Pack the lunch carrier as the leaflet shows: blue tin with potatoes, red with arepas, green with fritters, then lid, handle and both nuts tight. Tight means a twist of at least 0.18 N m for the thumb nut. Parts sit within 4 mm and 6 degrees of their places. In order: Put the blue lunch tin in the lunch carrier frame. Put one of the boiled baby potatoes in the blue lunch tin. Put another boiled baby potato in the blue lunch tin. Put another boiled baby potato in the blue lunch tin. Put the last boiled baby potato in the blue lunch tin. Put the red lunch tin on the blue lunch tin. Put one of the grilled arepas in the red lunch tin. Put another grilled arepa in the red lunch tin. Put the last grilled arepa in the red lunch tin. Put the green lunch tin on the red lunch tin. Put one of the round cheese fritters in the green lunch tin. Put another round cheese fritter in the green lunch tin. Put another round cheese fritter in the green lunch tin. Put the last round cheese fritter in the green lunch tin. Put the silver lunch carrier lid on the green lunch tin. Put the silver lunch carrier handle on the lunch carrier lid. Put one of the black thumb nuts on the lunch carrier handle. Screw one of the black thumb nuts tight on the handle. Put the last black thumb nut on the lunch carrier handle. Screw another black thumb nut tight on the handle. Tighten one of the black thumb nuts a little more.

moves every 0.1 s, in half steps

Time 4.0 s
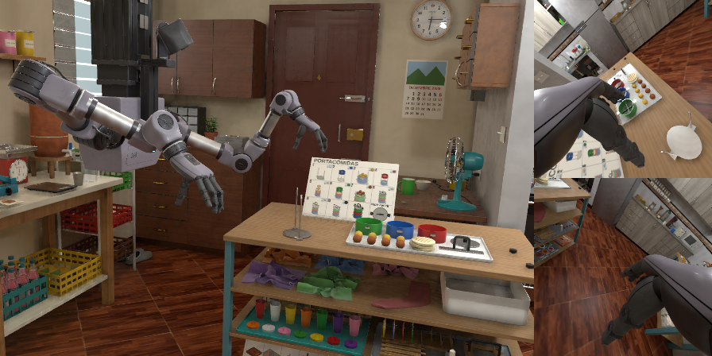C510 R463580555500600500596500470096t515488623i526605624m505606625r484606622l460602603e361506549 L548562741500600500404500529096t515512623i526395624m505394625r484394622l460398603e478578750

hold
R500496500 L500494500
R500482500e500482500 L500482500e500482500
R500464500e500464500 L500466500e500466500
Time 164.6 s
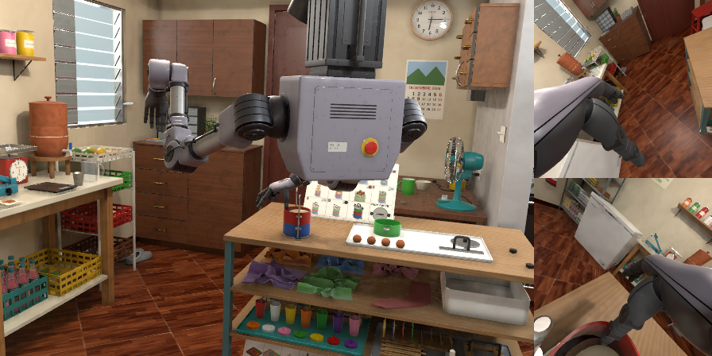C510 R513623725479598499402479496096t515488623i526605624m505606625r489540566l473538559e571576653 L410542682500600500528500404096t515512623i526395624m505394625r484394622l460398603e440558618

R501516498502500479500t499500500
R501516498500500478500
R503512499500500486500
R503506499
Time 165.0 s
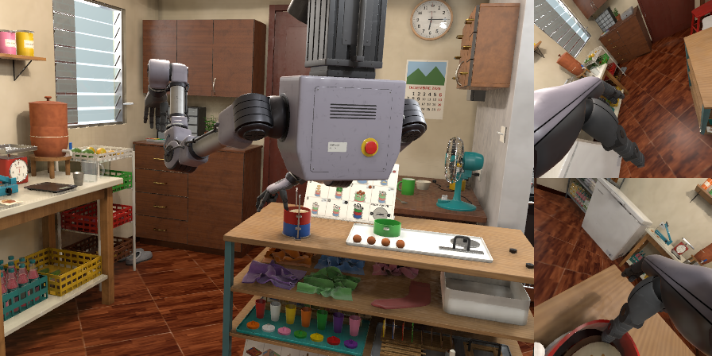C510 R514625725491600500400491495096t515490624i526605624m505606625r489540566l473538559e567572654 L410542682500600500528500404096t515512623i526395624m505394625r484394622l460398603e440558618

R501494498501500503500t499498499
R499486497500500507500t499497499
R500488500500500507500
Rt500498499
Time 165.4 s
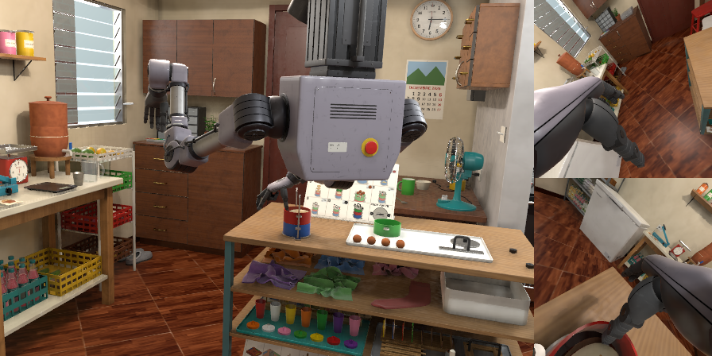C510 R514623725488599500401488496096t514488623i526605624m505606625r489540566l473538559e567574653 L410542682500600500528500404096t515512623i526395624m505394625r484394622l460398603e440558618

hold
Rt500498499
hold
hold
R500496500500500507500t500498500
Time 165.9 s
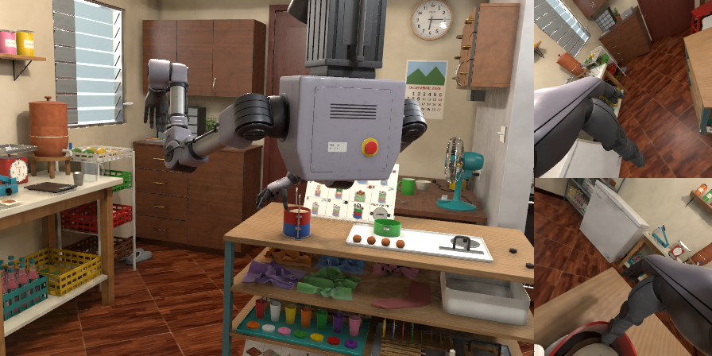C510 R514623725487599500401487496096t515488623i526605624m505606625r489540566l473538559e567574653 L410542682500600500528500404096t515512623i526395624m505394625r484394622l460398603e440558618

R500492500500500514500
R503492499499500519500t501499500
R500494500498500518500t501500500
R500504500499500512500t500501500
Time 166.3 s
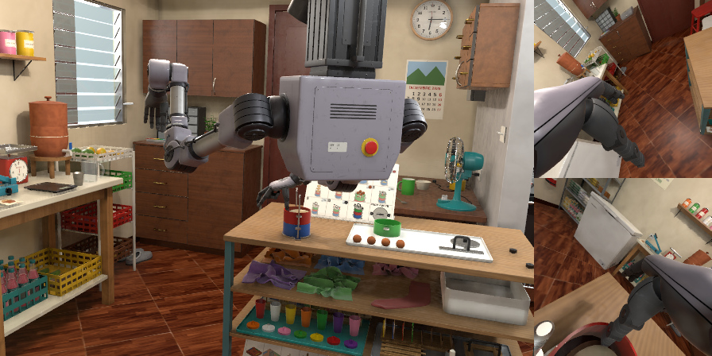C510 R513622725476597499403476496096t515486622i526605624m505606625r489540566l473538559e571576653 L410542682500600500528500404096t515512623i526395624m505394625r484394622l460398603e440558618

R500510500499500504500
hold
R500504500t500502501
R498506499501500491500
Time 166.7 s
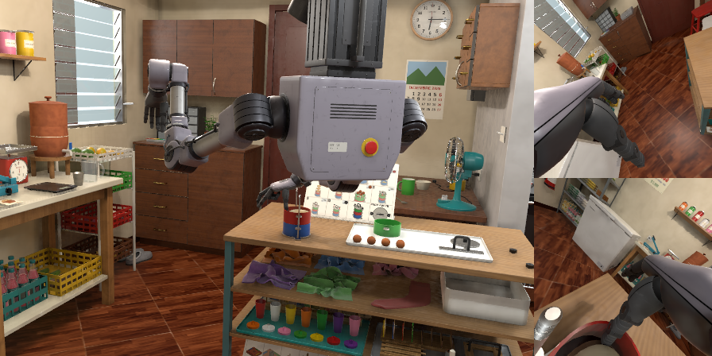C510 R514623725474597499403474496096t515486622i526605624m505606625r489540566l473538559e572576653 L410542682500600500528500404096t515512623i526395624m505394625r484394622l460398603e440558618

R498510499501500481500t501503501
R498514499501500477500
R500514500500500478500
R501510498500500486500
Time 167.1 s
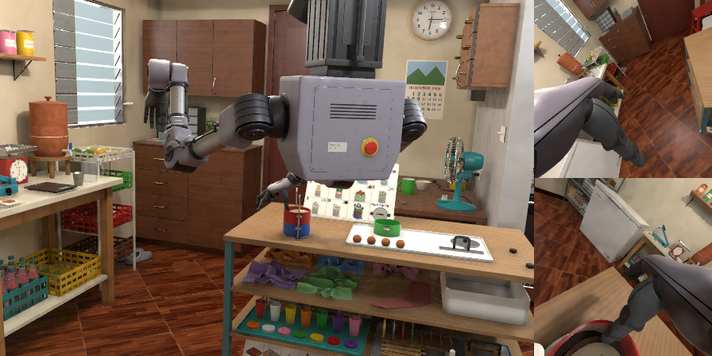C510 R514625725489599500401489495096t515488623i526605624m505606625r489540566l473538559e567573654 L410542682500600500528500404096t515512623i526395624m505394625r484394622l460398603e440558618

R501502498
R501492498499500504500
R498484499499500509500t500499500
R499478502
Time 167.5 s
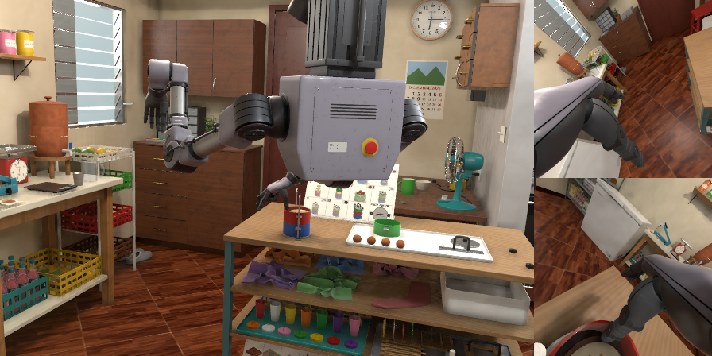C510 R514624725489599499401489496096t515489623i526605624m505606625r489540566l473538559e567573654 L410542682500600500528500404096t515512623i526395624m505394625r484394622l460398603e440558618

R502476501501500503500t500499500
R518478502501500498500
R538484504501500496500
R559492509500500493500
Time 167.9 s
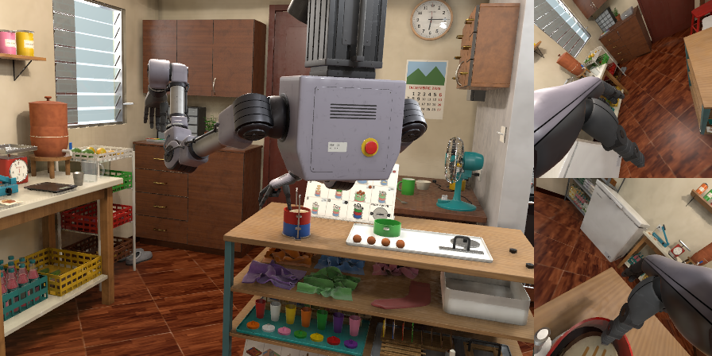C510 R517619725489599500401489495096t515488623i526605624m505606625r489540566l473538559e569575653 L410542682500600500528500404096t515512623i526395624m505394625r484394622l460398603e440558618

R571502513500500493500
R566510509500500493500
R549516507499500494500
R527520504
